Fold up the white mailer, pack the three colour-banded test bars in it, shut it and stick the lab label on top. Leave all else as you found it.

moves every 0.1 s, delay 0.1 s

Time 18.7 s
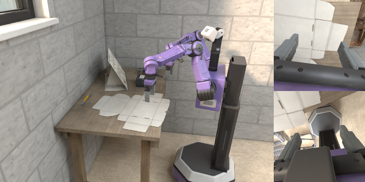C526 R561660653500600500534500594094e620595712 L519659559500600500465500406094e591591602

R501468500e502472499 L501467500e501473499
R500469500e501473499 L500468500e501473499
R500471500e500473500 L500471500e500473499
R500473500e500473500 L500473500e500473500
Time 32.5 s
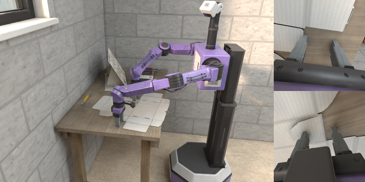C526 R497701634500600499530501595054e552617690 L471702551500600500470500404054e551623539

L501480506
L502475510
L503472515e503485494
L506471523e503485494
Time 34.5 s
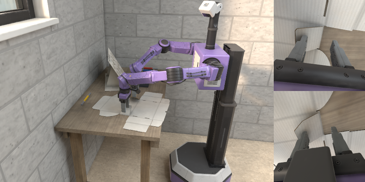C526 R498688636500600500530500595055e554606697 L480687577500600500470500405055e553610537

R558476511e514462537 L541477458
R571493508e515469535 L553494453
R576499506e516472530 L559500452
R578500506e516475525 L561501452
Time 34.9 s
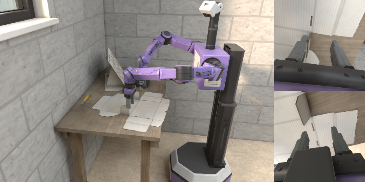C526 R516679640499600500530500595055e559594709 L493679564499600500470500405055e567607520

R578501507e516476520 L562502453
R578502507e515478516 L561503453
R576506508e513481512 L558507452
R566518515e509491512 L545519452
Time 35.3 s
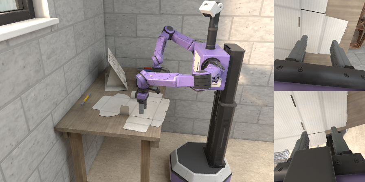C526 R542680642499600500530500595055e564587714 L513679548499600500470500405055e588613505

R553533522e503502511 L531534454
R533550522e493516504 L515550466
R517558515e486525495 L505558480
R506551507e485525490 L501551491
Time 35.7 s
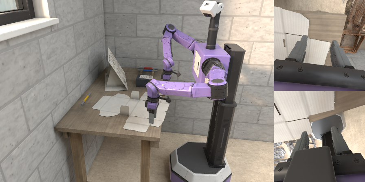C526 R558691648499600500530500595055e563590716 L523691534500600501470501405055e597619501

R502536502e488521491 L500537497
R501518500 L501519499
hold
hold
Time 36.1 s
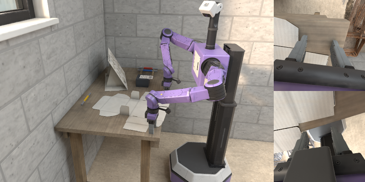C526 R559703648500600500530500595055e560595714 L523703533501600500470500405055e595619501

R500501501
hold
hold
R498501499 L502501507
R497500497 L505500512500499500500
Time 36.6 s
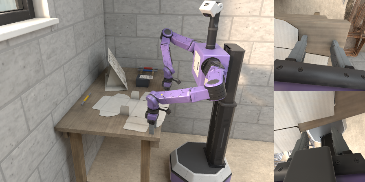C526 R559703649500600500530500595055e560595714 L523703533500600500470500405055e595619501

R497500497501499500500 L505496512
L502491507
L501485503
L501480505
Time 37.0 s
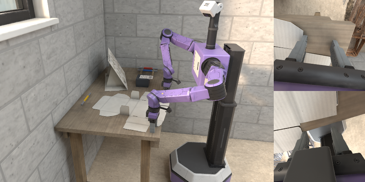C526 R558703648500600501529499596054e559595713 L524701536500600500471500404055e596619501

L503475509
L504471514
L506471521
R499501499499500500500 L508473529
